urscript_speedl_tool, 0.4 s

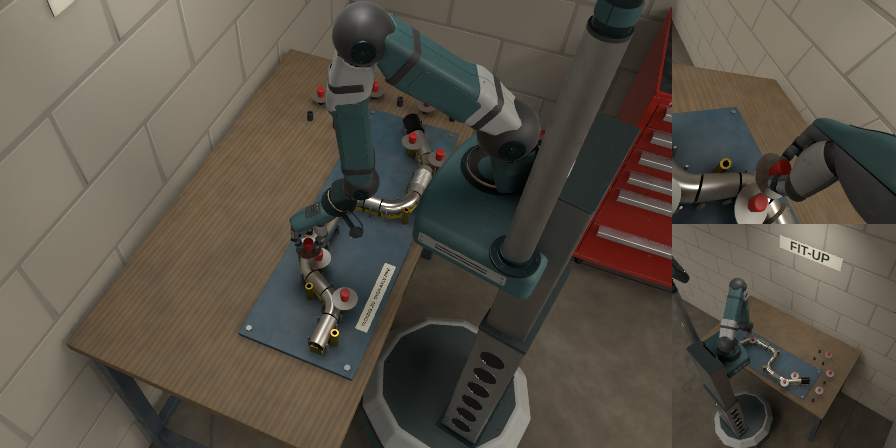R -63 1159 813, 0 100 1, -100 -1 2, 7, tips 15 32 124, 15 63 125, 7 45 62. Base. Camera 2162, 0 80 60, 100 0 0

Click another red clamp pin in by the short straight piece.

speedl(in_tool([0.114, -0.003, 0.000, 0.00, 0.00, -0.29]), a=5)
rq_move(255)
set_thumb([0.000, 0.000, 0.000])
set_index([0.000, 0.000, 0.000])
set_middle([0.000, 0.000, 0.000])
set_base([0.000, 0.000, 0.000])
